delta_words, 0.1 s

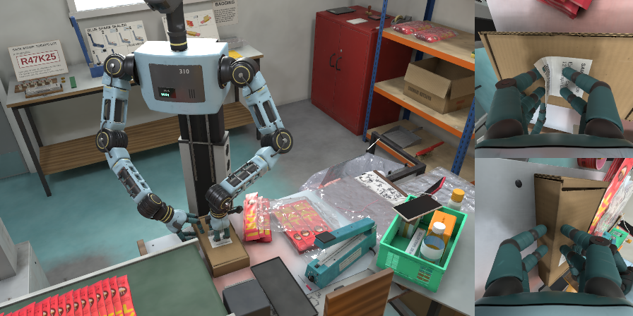R -202 1062 1087, 67 73 12, 66 -66 36, 19, tips 18 -18 131, 19 18 131, -19 17 131, -19 -18 131. L -119 1046 1063, -9 97 23, 35 25 -90, 24, tips 18 20 130, 19 -21 131, -19 -22 131, -19 18 130. Base. Camera 1114, -3 56 83, 100 5 0

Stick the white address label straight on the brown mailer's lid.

R down 2 tipaway 0 close 15t500500500i500494498m500500500r500500500 L right 1 away 1 tipaway 0 open 29t500511501i500480498m500492500r500515501 B500500500
